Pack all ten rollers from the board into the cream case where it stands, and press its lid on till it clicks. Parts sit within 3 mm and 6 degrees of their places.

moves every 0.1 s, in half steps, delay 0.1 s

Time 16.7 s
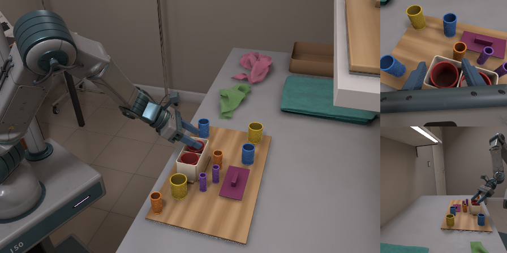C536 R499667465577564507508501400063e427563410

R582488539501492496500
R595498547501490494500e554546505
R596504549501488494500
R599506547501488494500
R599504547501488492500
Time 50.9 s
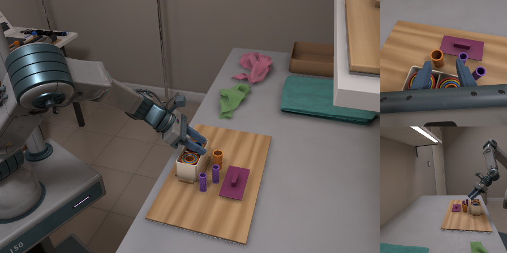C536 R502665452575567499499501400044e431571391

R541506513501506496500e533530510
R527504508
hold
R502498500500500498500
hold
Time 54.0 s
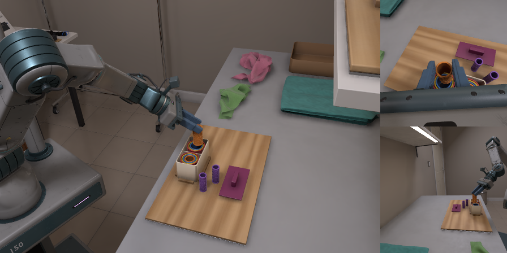C536 R499655464577564506507501400030e426565395

hold
hold
R500508500
R502514502
R502518502
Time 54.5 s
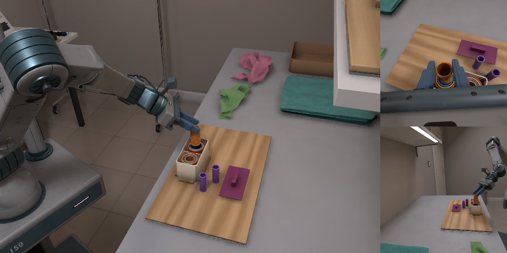C536 R498656464577564507508501400030e426566395

R500518500
R498526500
R500536500
R500546500
R500548498e539538495
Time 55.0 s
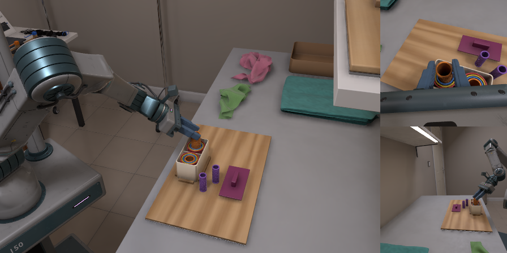C536 R498663465577564507508501400030e432570395

R498540500
R500528500
R500514500
hold
hold
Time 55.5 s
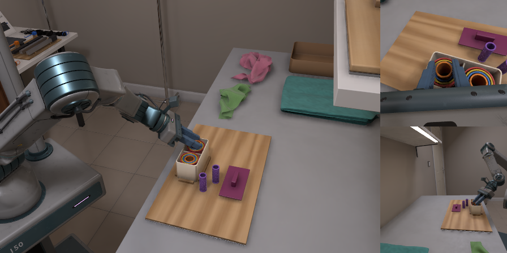C536 R498671465577564507508501400030e439577395

hold
R498500500502500500510
R500500500502500500506
R500500500
hold
R498492500
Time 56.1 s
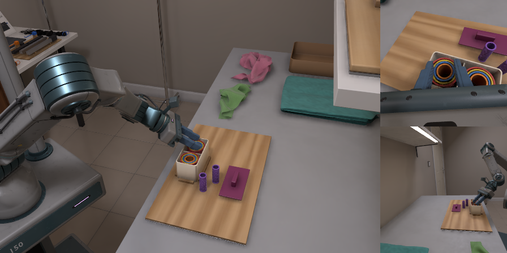C536 R498671465577564507508502400036e439577395

R500478500
R508468487
R521466464498498500500
R534478440
R542496423500498500500e475500444
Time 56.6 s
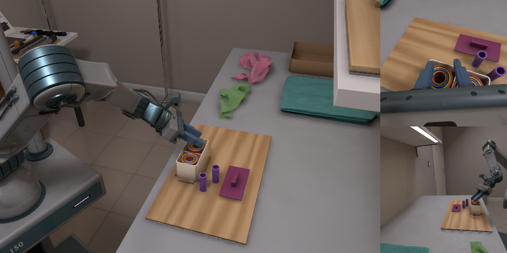C536 R501665460577564507509501400036e433572393

R547508419500496500500e482512439
R544510425e485514448
R534506442e489510462
R521504460
R511504477500498500500
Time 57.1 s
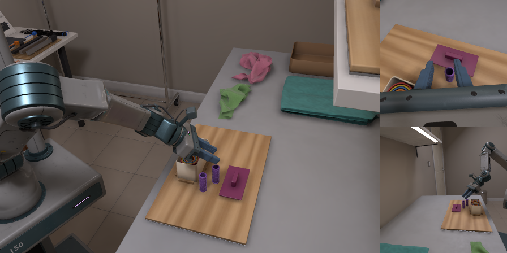C536 R511666442577564509511501401036e428574380

hold
hold
R500498502
hold
R500504500
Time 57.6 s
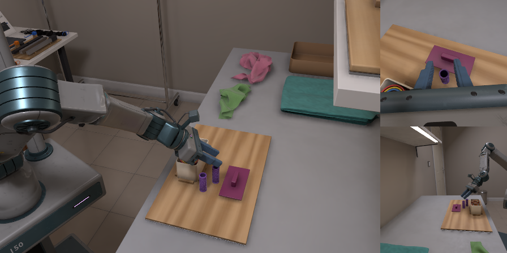C536 R512667441576564510512501401036e428574378

R500514500
R500524500
R500528500
R500528500
R500522500
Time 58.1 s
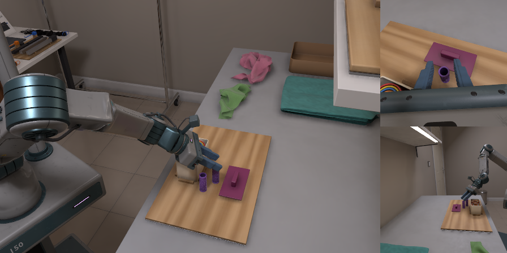C536 R512671441576564510512501401036e431578377

R500514500
hold
R498502500
R498500500500500500480
hold
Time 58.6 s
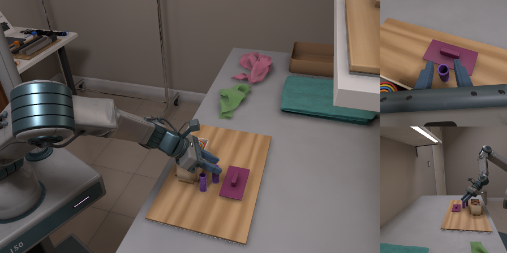C536 R512674441576564510512501401036e433580376

hold
hold
R500498500
R500486502500502500494
R498468502
R489440505500502500500
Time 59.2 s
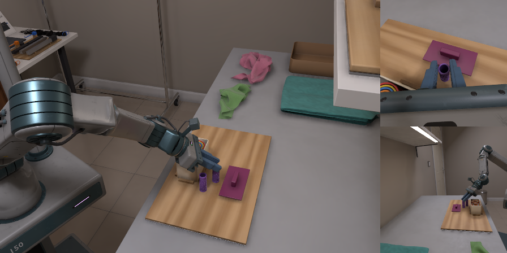C536 R512672441576564509511501401021e432579377

R479420509500504500500e442432529
R457418519500506500500
R440434526500508500500
R432464529500508500500
R436492530500508500500
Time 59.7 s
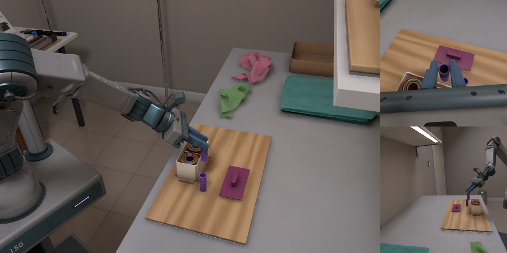C536 R502655445577563506506501400021e418563385

R452506524500506500500
R470506514
R485502506
hold
hold
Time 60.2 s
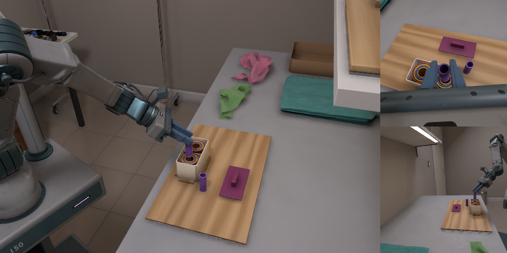C536 R492655449577563503503501400021e414559391

hold
R500508500498500500500
R500514502
R500518502498500500500
R500518500
R500526500e534524490
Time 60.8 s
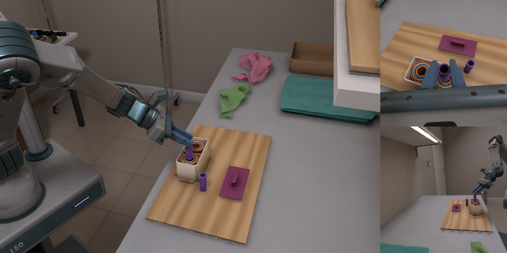C536 R492658449577563502503500400021e417561391

R500538500
R500546500
R500546500
R500538500
R500530500
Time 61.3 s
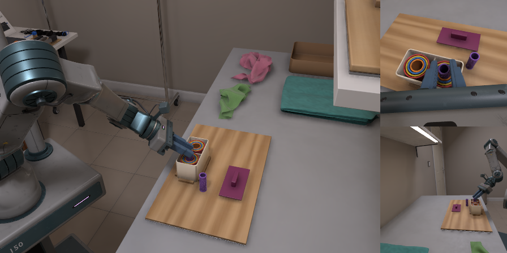C536 R493668449577563502503500400021e427568389

R498516500
hold
hold
hold
R500498500500500500510
R500498500500500500506
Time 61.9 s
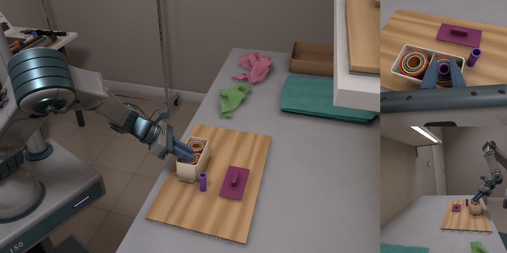C536 R492671449577563502503500400021e431571388

hold
hold
R500498500
R500488500
R500476498500500500503
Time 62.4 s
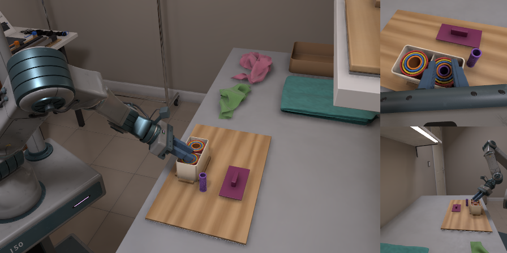C536 R492671449577563502503500400027e430571388

R506466489500494498500
R513466480500484498500
R521482466500476498500e459496442
R524498459502470498500
R526508455502468498500
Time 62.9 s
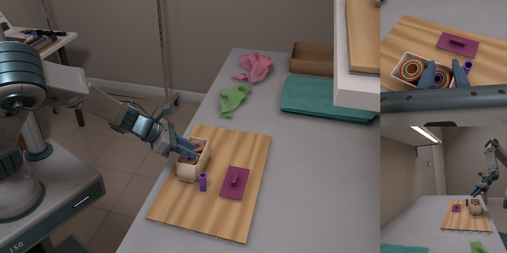C536 R495664446577563509512500401030e421566383

R524508457502468498500
R521508460500470498500e480542421
R519508464500474498500e482548423
R514504474502482498500e488540442
R508502485502488498500e491526464
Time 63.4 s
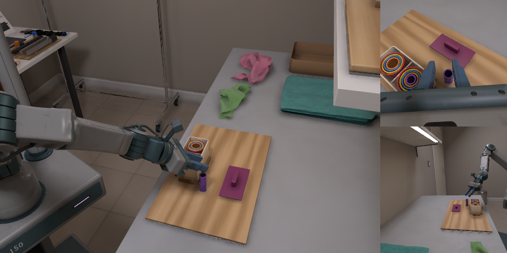C536 R501666435573561531539501408030e415575363

hold
hold
R500500500
hold
hold
R500510500
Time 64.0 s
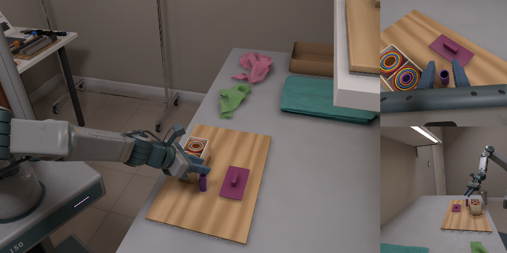C536 R502667433571560536544502410030e414579358

R500520500e513530481
R500528500e516546470
R500528500e516552468
R500524500e514544474
R500518500e509534481
